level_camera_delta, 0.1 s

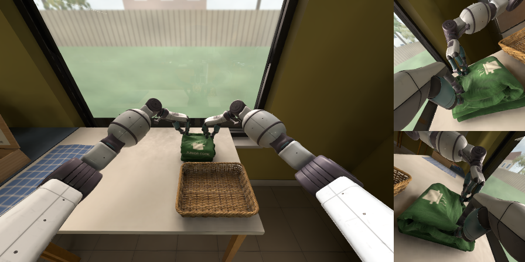R 71 507 667, -20 98 4, -96 -20 20, 0, tips 20 44 154, 25 64 155, 6 64 155. L -72 488 681, 26 96 6, -94 26 -24, 0, tips 19 -49 153, 33 -64 155, 6 -58 152. Base. Head 0 35. Camera 583, 0 57 82, 100 0 0

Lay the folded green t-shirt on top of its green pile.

R499500500500500500501t505532488i504479492m501490495 L500500500t505473489i495521491m500504498
